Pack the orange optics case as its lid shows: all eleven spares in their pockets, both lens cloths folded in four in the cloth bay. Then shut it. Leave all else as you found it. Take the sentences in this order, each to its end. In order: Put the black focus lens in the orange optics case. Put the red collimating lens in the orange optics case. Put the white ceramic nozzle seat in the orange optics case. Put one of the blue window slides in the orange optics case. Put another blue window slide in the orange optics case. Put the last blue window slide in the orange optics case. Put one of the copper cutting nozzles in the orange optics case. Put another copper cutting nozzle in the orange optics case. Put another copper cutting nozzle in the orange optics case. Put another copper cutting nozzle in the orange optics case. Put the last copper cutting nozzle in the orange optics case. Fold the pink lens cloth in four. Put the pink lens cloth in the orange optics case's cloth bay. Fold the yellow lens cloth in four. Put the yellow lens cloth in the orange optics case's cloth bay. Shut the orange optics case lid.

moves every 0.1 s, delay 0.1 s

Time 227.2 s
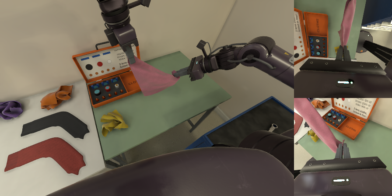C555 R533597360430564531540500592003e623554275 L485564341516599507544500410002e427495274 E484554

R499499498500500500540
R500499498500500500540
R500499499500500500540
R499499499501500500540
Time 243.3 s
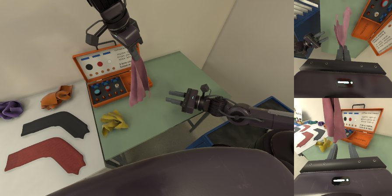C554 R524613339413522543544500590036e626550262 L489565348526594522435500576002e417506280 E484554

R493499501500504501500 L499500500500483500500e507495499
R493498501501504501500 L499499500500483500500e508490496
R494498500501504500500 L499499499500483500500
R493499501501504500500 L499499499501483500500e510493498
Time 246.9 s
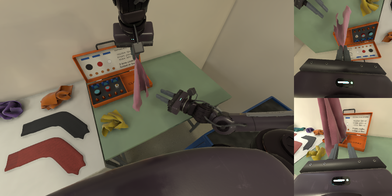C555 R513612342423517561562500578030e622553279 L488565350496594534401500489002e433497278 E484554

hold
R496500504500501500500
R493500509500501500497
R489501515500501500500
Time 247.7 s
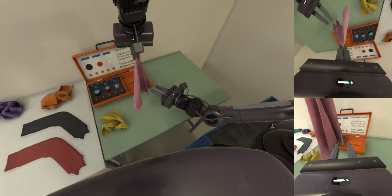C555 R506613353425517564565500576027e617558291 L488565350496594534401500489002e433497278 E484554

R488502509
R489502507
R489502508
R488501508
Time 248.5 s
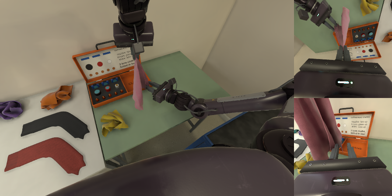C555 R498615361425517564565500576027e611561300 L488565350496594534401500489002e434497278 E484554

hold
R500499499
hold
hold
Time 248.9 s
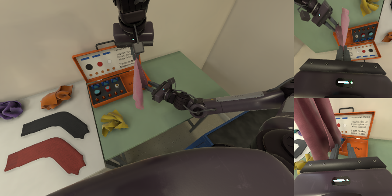C555 R497615361425517564565500576027e610562301 L488565350496594534401500489002e434497278 E484554

hold
hold
hold
hold
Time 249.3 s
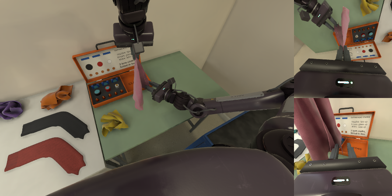C555 R497615361425517564565500576027e610562300 L488565350496594534401500489002e434497278 E484554

hold
hold
hold
hold
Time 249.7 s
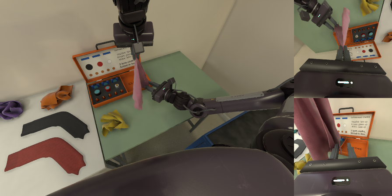C555 R497615361425517564565500576027e610562301 L488565350496594534401500489002e434497278 E484554

hold
hold
hold
hold
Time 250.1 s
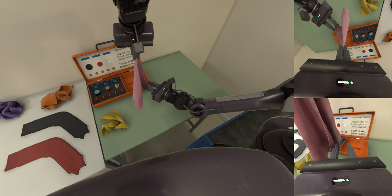C555 R497615361425517564565500576027e610562301 L488565350496594534401500489002e434497278 E484554

hold
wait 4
R499499499500500500474
hold
hold
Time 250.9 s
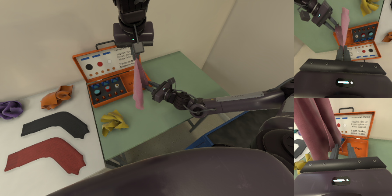C555 R497615361425517564565500576027e610562301 L488565350496594534401500489002e434497278 E484554

hold
hold
hold
hold
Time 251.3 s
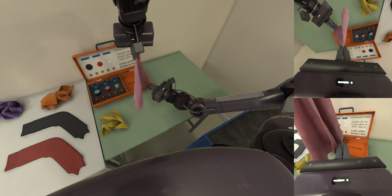C555 R497615361425517564565500576002e610562301 L488565350496594534401500489002e434497278 E484554

hold
hold
hold
hold
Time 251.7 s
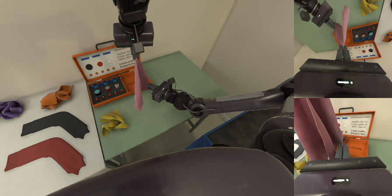C555 R497615361425517564565500576002e610562301 L488565350496594534401500489002e434497278 E484554

hold
hold
hold
hold
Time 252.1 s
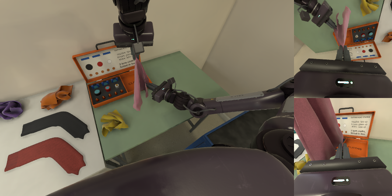C555 R497615361425517564565500576002e610562301 L488565350496594534401500489002e434497278 E484554

R502497498499497498500 L499500497501502500500
R506494497498494495500 L499500495503505499500
R510491497497490493500 L498501493504508499500e484499495
R512490496496488491500 L497502491505511499500e481499494
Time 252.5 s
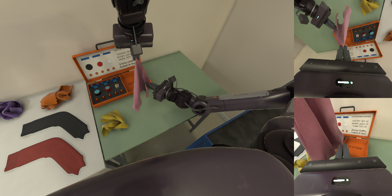C555 R499614361423521561562499579002e612559298 L488566349498593536400500493002e431497277 E484554

R514489496496487490500 L497502491505512499500
R514489496496486490500 L498502491505512499500
R514489496495486490500 L498502492505512498500
R514489496495487490500 L498502492505512498500
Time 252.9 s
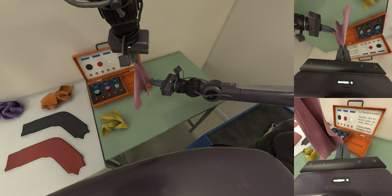C555 R505610360417535544545497589002e618553289 L487567346506590543401501511002e422497274 E484554

R514489496496487490500 L498502491505512499500
R514488495496486490500 L498502491505513499500
R514487494495486490500 L499502491505513499500
R512488493496487490500 L499503491505512499500e483505493
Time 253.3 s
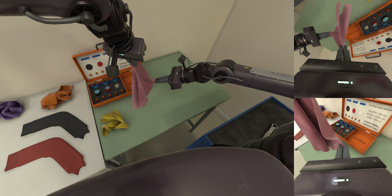C555 R512605358417552521524498597002e619550287 L487568342518586548405502532002e410500271 E484554

R511489493499488488500 L499503492505512499500e483505492
R510490494501489486500 L499503491505512498500
R509491494502489486500 L498505490505512497500
R508491493502489486500 L498506489504513497500
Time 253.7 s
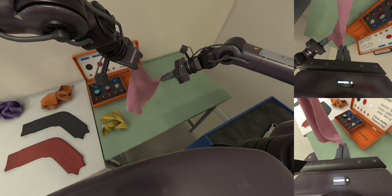C555 R517601356424564508509498600002e618548290 L487569340527582550411500546002e404502268 E484554

R508490492502490486500 L498507489504513496500
R508489493503490486500 L499507488503512496500
R508490492503489486500 L499507488503512496500
R508490492502489486500 L499508489504512496500
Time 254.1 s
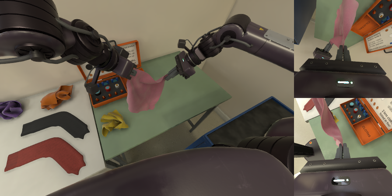C555 R522596353440580499490494599002e613542297 L487573335542577548423502564002e392510263 E484554

R508489492502489486500 L499508489504512496500e483515491
R508489492502489486500e484479516 L499508488504512496500e485514491
R509489492502490486500e484476513 L499508488503513496500
R509489493503490486500e483474511 L499508488503513496500
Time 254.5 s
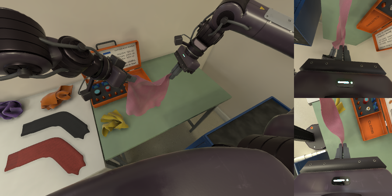C555 R526592350456590494476495597002e609537302 L486577331553572544435502576002e386515260 E484554

R509489493503489486500e482469508 L499508488504512496500
R508489493502490486500e481464505 L499507489504511496500
R507491493501492489500e482468502 L499506490503510496500
R506493495501494492500e487477500 L499504493502507497500
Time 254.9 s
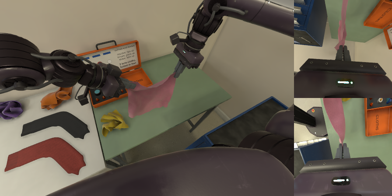C555 R531588348477597492460498592002e603524304 L486580326565567537450501586002e381522256 E484554

R504496497e492488500 L500502496501504499500
hold
hold
hold
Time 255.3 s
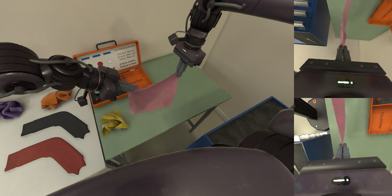C555 R532586347484598492456500590002e600518304 L486581325569564534456500590002e379525255 E484554

hold
L499499498
hold
hold
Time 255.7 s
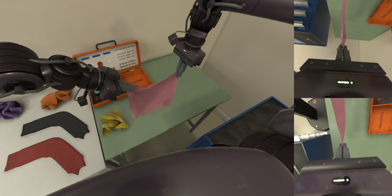C555 R532586347484598492456500590002e600518303 L486581325569564534456500590002e379525255 E484554

hold
hold
hold
hold
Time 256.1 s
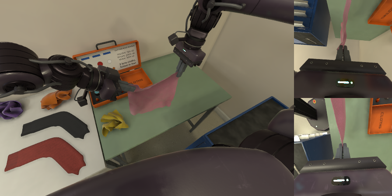C555 R532586347484598492456500590002e600518303 L486581325569564534456500590002e379525255 E484554

hold
hold
hold
hold
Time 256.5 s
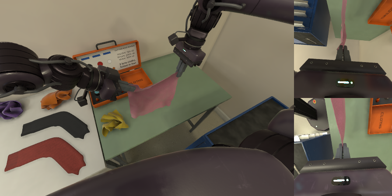C555 R532586347484598492456500590002e600518303 L486581325569564534456500590002e379525255 E484554

hold
hold
hold
hold
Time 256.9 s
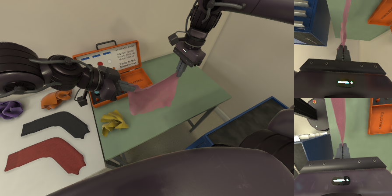C555 R532586347484598492456500590002e600518303 L486581325569564534456500590002e379525255 E484554

hold
hold
hold
hold
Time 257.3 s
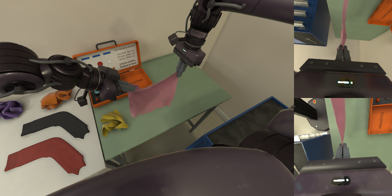C555 R532586347484598492456500590002e600518303 L486581325569564534456500590002e379525255 E484554

hold
hold
hold
hold
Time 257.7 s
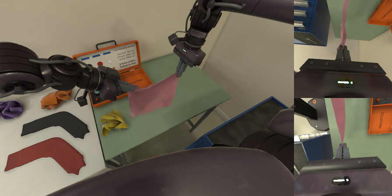C555 R532586347484598492456500590002e600518303 L486581325569564534456500590002e379525255 E484554

hold
hold
R503501493e501498497 L502503493
R507504486e506497491 L505507486
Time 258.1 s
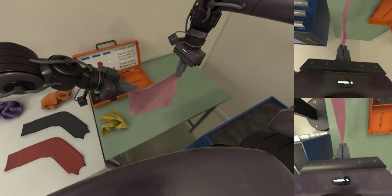C555 R532586347484598492456500590002e600518303 L486581325569564534456500590002e379525255 E484554

R511506479e512498486 L509510479
R514508474e516504484 L512512473
R515510472 L513513471
R515511473 L512514473
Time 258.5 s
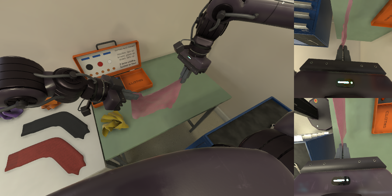C555 R537589339484598492456500590002e606519297 L490586317569564534456500590002e379526255 E484554

R511514479 L509517478
R507518487 L506520483
R501519498 L500520495e502507507
R495518508 L495519507
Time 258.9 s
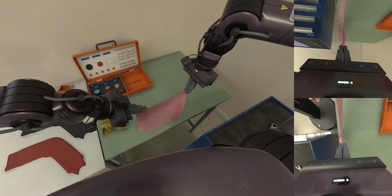C554 R542597330484598492456500590002e613527293 L494595307569564534456500590002e379529258 E484554

R492516513 L492518513
R491515515 L491517514
R491513515 L491515514
R491512516 L491513515
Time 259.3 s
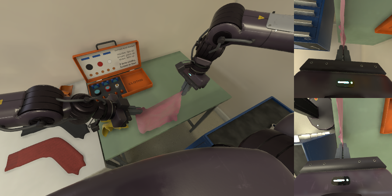C555 R539604335484598492456500590002e609526297 L492602312569564534456500590002e379533259 E484554

R491511516 L491512517
R491511517 L490511518
R491511518 L490511517e502503505
R491511517e485505517 L490512517e503502507
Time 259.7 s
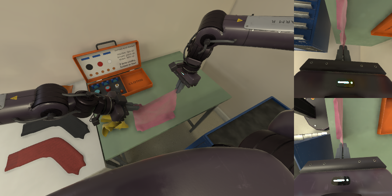C555 R535609343484598492456500590002e604524303 L488608320569564534456500590002e379536261 E484554

R491511517e485506517 L491511517
R491511517e483503516 L491511517
R490510517 L490511517
R490510517 L490512517
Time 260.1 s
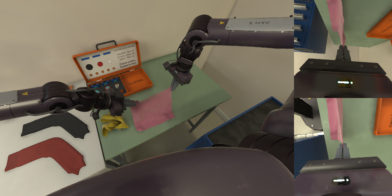C555 R531615351484598492456500590002e597525310 L484613328569564534456500590002e380538263 E484554

R491511517 L490511517
R491511517 L490511517
R491511517 L490511518
R491510516 L491511517
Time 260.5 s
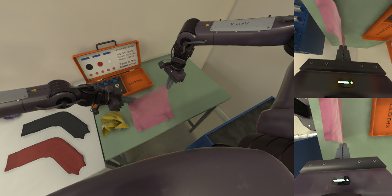C555 R527620359484598492456500590002e590526316 L480619337569564534456500590002e381541266 E484554

R493508513 L493509513
R495506509 L495506508e505501507
L497502503
R500500499
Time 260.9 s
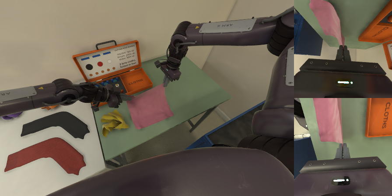C555 R524624366484598492456500590002e584528319 L477623343569564533456500590002e383543268 E484554

L500499499
hold
hold
hold
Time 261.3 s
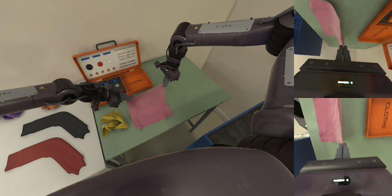C555 R524624366484598492456500590002e584528320 L476623343569564534456500590002e383543269 E484554

R500499499
R501499499
hold
hold
hold
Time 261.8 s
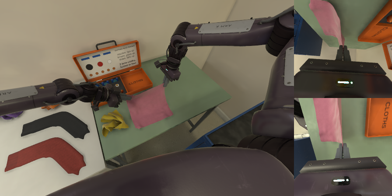C555 R524624366484598492456500590002e584528320 L476623343569564534456500590002e383543269 E484554

R500504499 L499505499500500501500
R499510499 L498510500
R499517498 L498516501499500501500
R500521497 L499520500499500502500
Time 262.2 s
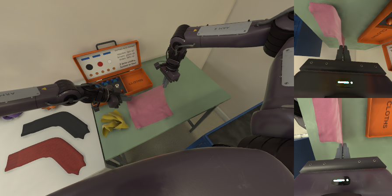C555 R524628366484598492456500590002e583529320 L476626344568565534456500590002e384544270 E484554

R503521494503500501500 L501521495501500503500
R505518489506500502500e517516495 L503518490503500504500
R507513484508500504500e529519488 L506513484505500505500
R509508481510500505500e531515483 L508508481506500506500
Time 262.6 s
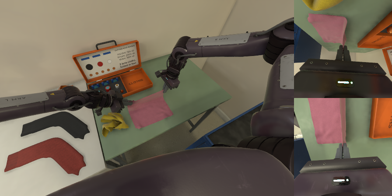C555 R525637363482598498456494589002e587534319 L477635341565568535456496590002e385547271 E484554

R509507481510500505500e531511480 L508508481506500506500
R509508482509500505500 L508509482505500505500
R507509484508500504500 L507511483504500504500e499514498
R506510485508500504500e521517481 L506512484504499505500
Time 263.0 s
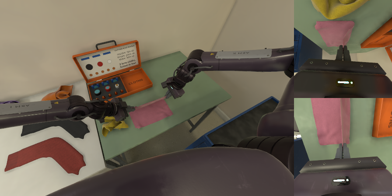C555 R529641355475596512457478588002e601540311 L481639334559569541457485589002e385549272 E484554

R506511484508500503500 L505512485504499505500
R507512484507500503500 L506512484504500505500
R507511485507499504500 L506512485504500505500
R506511486507499504500 L506513486504499504500
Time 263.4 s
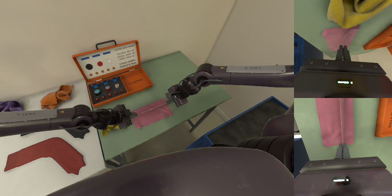C555 R532646348469592523458465584002e612547299 L484645327553571546457476587002e386555272 E484554

R505510488507500503500e512512482 L504511488503499503500e503515500
R504510490506501502500 L503510489502500502500e499516496
R504510491504500502500 L502510491503500502500
R503509492504500502500 L501509493503500502500
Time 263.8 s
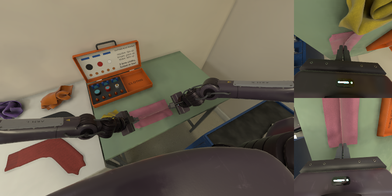C555 R534651344466589530460457581002e616551294 L485650323550571549458471586002e386560272 E484554

R503509493504500502500 L502509493503500501500
R503509493504500502500 L502509493503500501500e501513497
R502507494503500502500 L501508494e500514495
R502504496503500501500 L500505496501500501500e499511495
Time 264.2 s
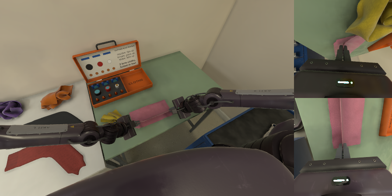C555 R536655342463586535461451578002e618553289 L487655320549570552459467585002e387567271 E484554

hold
R500500498 L499500498
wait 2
R500499499500500500518 L499500498500500500518
hold
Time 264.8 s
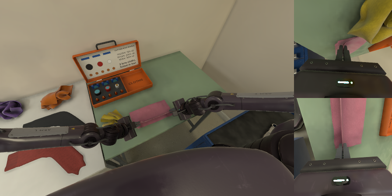C555 R536656341462585536461450577002e619553289 L487655320549570552459466585002e386568270 E484554

hold
hold
hold
hold
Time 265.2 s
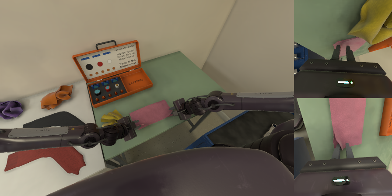C555 R536656341462585536461450577020e619553289 L487655320549570552459466585020e386568270 E484554

hold
hold
R500497497 L499498498
R501493496 L499496497
R502489495499500500500 L499494496
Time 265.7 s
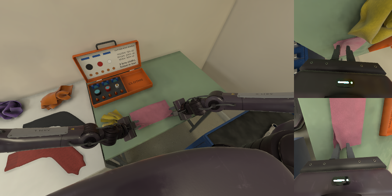C555 R536655340462585536461450578020e619553288 L487655319549570552459466585020e386568270 E484554

R504486493498500499500 L499492495
R503485492 L499492494
R502485493499501499500 L499492494
R501486495496504499500 L498492495
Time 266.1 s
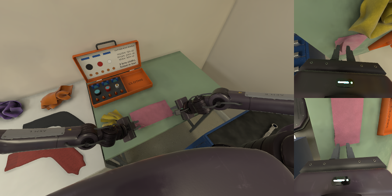C554 R538649338463586535461452579020e621552283 L487652317549570552459466585020e385567269 E484554

R499488496494507500500 L498492495
R496490498492511501500 L498492495
R494491498491514501500 L498492495
R493491498491514500500 L496491494
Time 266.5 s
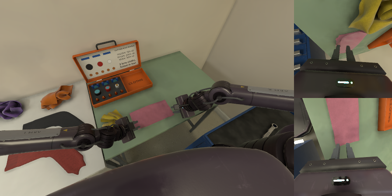C554 R537645337467589530473460588020e621552283 L486648316549570552459466585020e383565267 E484554

R493491499491514501500 L494490493498499500500
R492491499490514501500 L490487493494499500500
R492491498490514501500 L486484493492499501500e492479494
R492491499491514501500 L484484492491499501500e493477494
